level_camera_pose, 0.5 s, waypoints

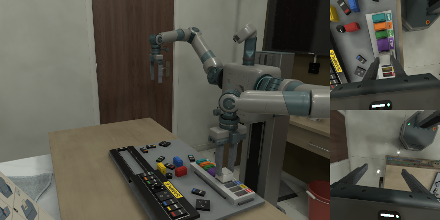R -57 290 1708, 0 100 0, 40 0 -92, 128. L 218 468 825, -1 100 1, 90 0 44, 44. Base. Camera 545, 0 28 96, 100 -1 0
R486573677500600500540500408128 L554617456499600501590500544044 B500500500

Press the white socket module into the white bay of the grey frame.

R486572677500600500540500408128 L554618457499600501590500545031
